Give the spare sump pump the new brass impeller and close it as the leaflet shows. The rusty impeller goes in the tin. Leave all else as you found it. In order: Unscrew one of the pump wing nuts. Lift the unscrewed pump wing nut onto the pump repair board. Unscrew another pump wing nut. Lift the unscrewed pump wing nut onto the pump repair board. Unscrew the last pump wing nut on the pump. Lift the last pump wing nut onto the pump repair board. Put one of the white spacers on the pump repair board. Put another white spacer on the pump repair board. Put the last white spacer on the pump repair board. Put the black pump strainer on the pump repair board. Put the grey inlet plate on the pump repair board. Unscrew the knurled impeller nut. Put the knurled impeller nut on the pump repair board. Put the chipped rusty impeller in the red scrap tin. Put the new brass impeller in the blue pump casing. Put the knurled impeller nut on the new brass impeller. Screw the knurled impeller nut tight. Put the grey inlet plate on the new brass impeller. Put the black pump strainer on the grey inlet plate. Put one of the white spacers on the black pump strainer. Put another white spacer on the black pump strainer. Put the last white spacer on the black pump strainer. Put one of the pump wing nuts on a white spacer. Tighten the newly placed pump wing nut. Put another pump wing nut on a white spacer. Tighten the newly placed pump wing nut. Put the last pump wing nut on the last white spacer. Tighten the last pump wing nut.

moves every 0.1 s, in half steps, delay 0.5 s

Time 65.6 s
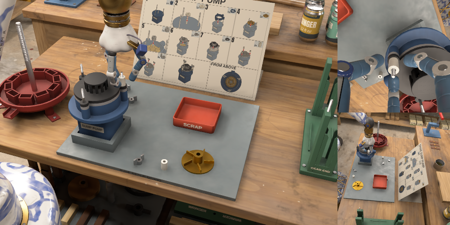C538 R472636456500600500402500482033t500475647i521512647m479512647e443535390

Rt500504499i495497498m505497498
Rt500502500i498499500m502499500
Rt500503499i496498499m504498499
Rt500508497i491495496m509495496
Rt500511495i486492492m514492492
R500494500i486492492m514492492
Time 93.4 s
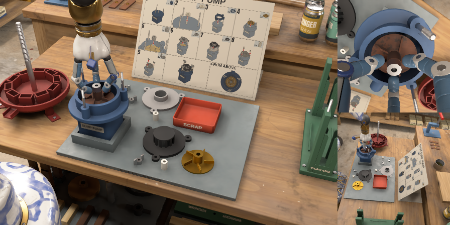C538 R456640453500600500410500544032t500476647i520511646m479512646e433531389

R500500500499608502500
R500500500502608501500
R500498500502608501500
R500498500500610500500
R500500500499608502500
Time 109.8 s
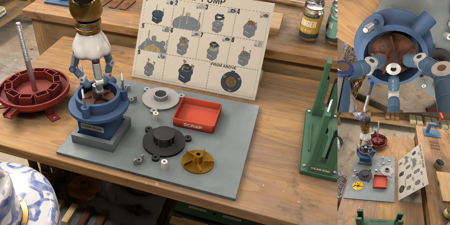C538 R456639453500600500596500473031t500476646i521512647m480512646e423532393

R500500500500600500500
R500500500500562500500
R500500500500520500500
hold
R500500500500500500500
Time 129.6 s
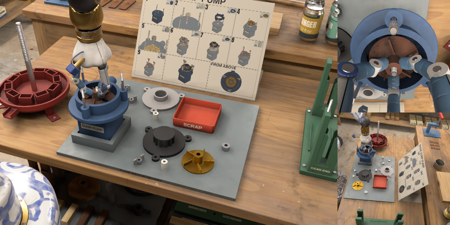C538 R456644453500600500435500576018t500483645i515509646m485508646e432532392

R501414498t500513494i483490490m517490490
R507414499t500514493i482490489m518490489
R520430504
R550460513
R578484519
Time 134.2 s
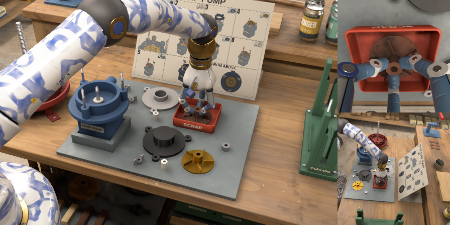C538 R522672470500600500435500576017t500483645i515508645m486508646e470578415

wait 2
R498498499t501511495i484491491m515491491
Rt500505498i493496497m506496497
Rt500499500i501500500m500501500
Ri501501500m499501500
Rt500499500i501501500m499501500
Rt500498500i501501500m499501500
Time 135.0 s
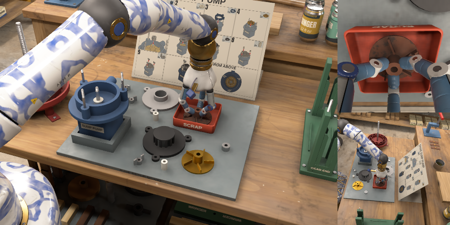C538 R523673470500600500435500576017t500484645i515509645m486508646e471578415

R500498500t500496500i504502500m496502500
R501492498t500493500i505503500m494504500
R501474498i505503500m494503500
R499458493t500496501
R498456474i502501501
R497462451
R494478426m499501500
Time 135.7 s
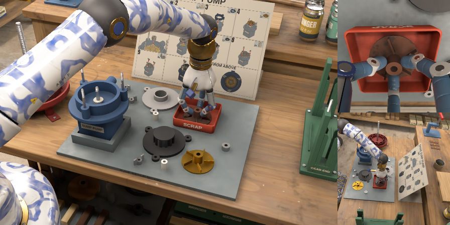C538 R522672470500600500435500576026t500479646i519511646m482510646e470578415

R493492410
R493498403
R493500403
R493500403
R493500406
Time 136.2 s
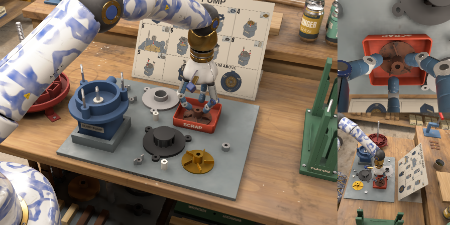C538 R522663462500600501435500576037t500473647i523513647m477513646e469568411

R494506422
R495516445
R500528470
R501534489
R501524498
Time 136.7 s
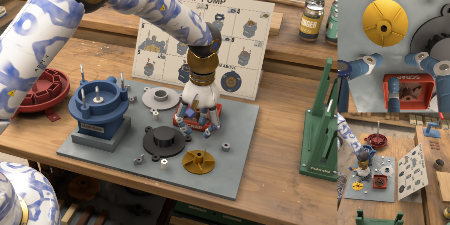C538 R520662435500600501435500576038t500473647i523513647m476514646e467553397

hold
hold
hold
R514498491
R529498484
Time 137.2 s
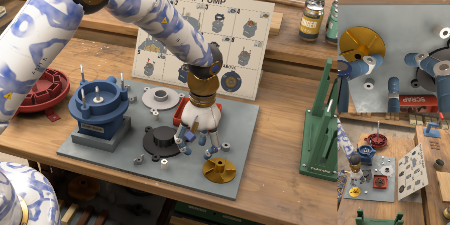C538 R520669425500600500435500576038t500473647i523513647m476514646e468551391

R542500477
R545500474498500499500
R540500476
R533500481
R517500489
hold
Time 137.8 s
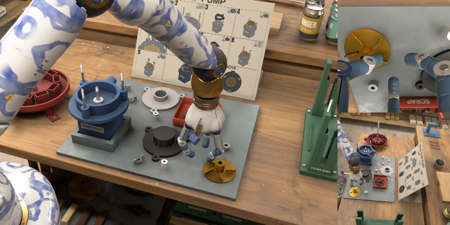C538 R523669423500600500435500576038t500473647i523513647m476514646e470552391

hold
hold
R502502501
R501506503
R499508502
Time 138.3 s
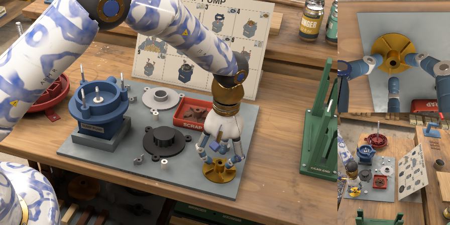C538 R532669418500600500435500576038t500473647i523513647m476514646e475556388

R500508500
R500508500
R500508500
R500508500
R500508500
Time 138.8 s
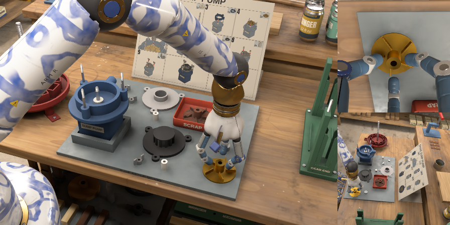C538 R532670418500600500435500576038t500473647i523513647m476514646e475556389

R500508500
R500508500
hold
hold
hold
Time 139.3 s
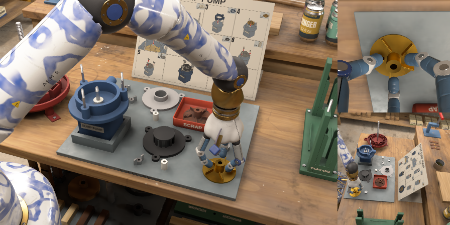C538 R532672418500600500435500576038t500473647i523513647m476514646e476557389

Rt500506500i494497500m504498500
Rt500511500i490494500m509495500
Rt500511500i490494500m510494501
Rt500505500i494497499m506497500
Rt500500499i499500499m505497500
Rt500507497i491494495m507496496
Rt500514494i483490491m514492492
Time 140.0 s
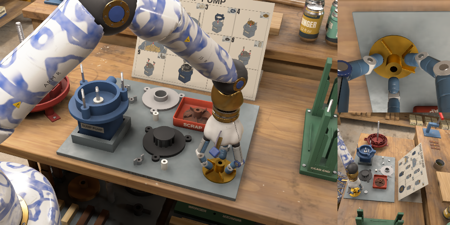C538 R532673418500600500435500576035t500475647i522513647m477513646e477558389

Rt500514494i483490491
R500490500
R500474500i485490491
R498446499t500513494i484489491m513491492
R498414499t500515492i482488489m515490490
R497396501t500516492i481487488m517489489
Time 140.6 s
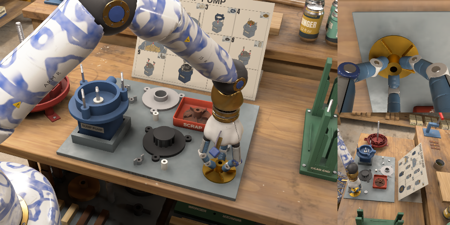C538 R532673418500600500435500576017t500483647i515509647m486508646e477558389

R495390502t500517491i480486487m518489488
R486390506
R476392512m517489489
R461400518
R447412524
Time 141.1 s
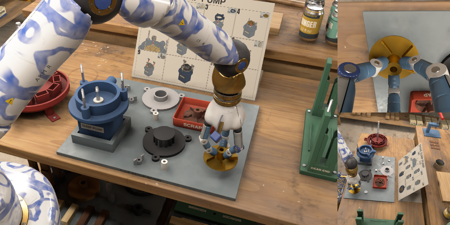C538 R532659418501600500435501576017t500483647i514509647m486508646e473552387

R430424533
R418440538
R409458542501500503500
R403474546
R400486547
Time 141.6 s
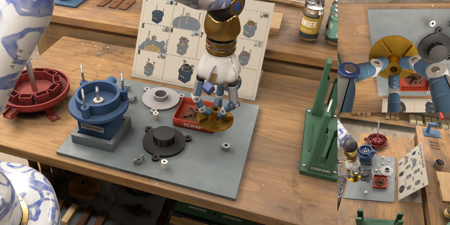C538 R525631421501600500435501576017t500483647i514509647m487508646e461541383

R400494547
R402496548i481485487m516488489
R402498548
R400498547
R401498545
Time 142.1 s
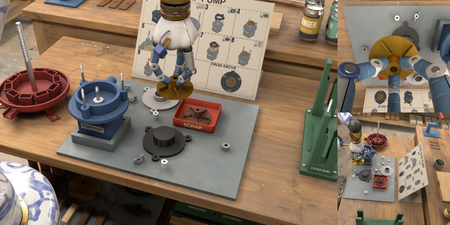C538 R502619432501600500435500576017t500483647i514509647m487508646e445532380

R404498544
R411500543
R430516533
R458542519
R482556508
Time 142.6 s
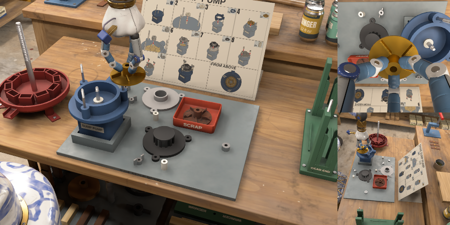C538 R474619445501600500435501576017t500483647i515508647m487508646e434529379

R496554503
R500536500502500501500
R501514498
R501500498
hold
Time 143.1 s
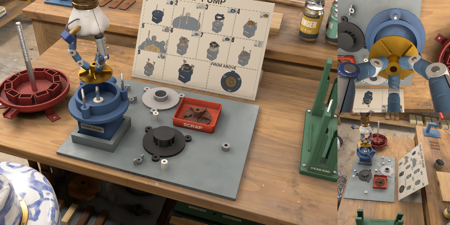C538 R456626453501600500435501576017t500483647i515508647m487508646e430529383

hold
R500500500
R500502500i481485487m515488490
R500504500
R500506500
R501508498
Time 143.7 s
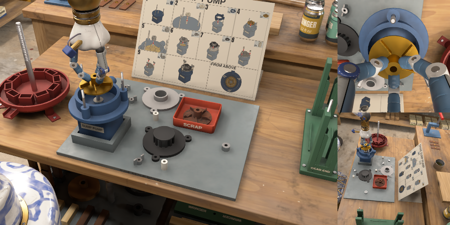C538 R456633453500600500435500576017t500483647i515508647m487508646e432530386

R501508498
R500508500
R500508500
R500508500
R500508500
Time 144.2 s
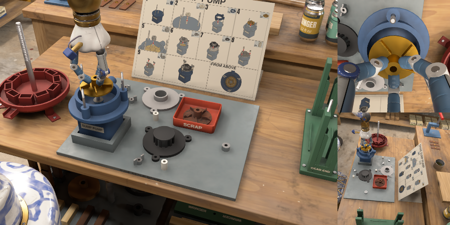C538 R456634453500600500435500576017t500483647i515508647m487508646e432530386

R500508500
R500508500
R500508500
R500508500
R500508500t501518491m514487490
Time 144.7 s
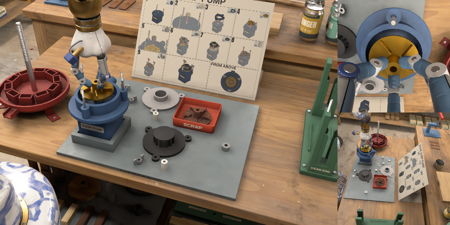C538 R456637453500600500435500576017t500483647i515508647m487508646e433531388

R500508500
R500508500
R500508500
R500508500
R500508500
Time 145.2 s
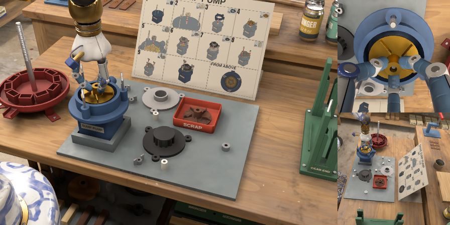C538 R456640453500600500435500576017t500483647i515508647m487508646e434532389

R500506500
hold
hold
hold
R500500500t501514493i485488491m511491493
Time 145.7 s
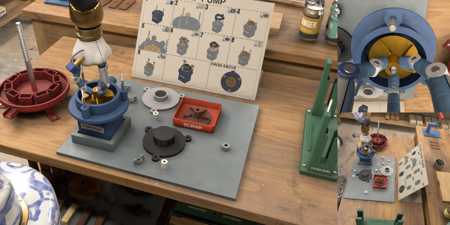C538 R456643453500600500435500576017t500483647i515508647m487508646e435532390

Rt500505498i495496497m504497498
Rt500499500i501500500m499500500
Rt500499500i501501500m499500500
Rt500498500i501501500m499500500
Rt500498500i502501500m498501500
R501498498t500495500i505502500m495503500
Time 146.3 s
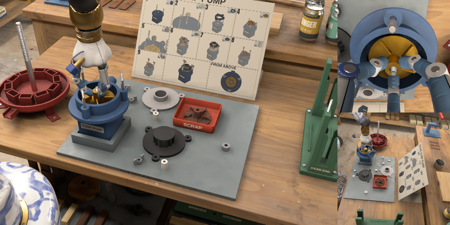C538 R456644453500600500435500576017t500483647i515508647m486508646e435533391

R501492498t500494500i508504500m493504500
R500470500i505503500
R500446500
R501424498
R505414498500498500500
R526434494500494500500
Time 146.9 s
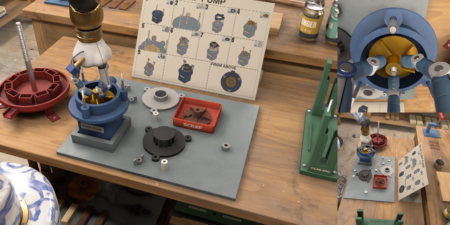C538 R456644453500600500435500576027t500477647i519511647m482510646e435533391

R551462489497490501500
R580484486497484501500
R600496483500478500500
R606500479501476498500
R607500478499476497500
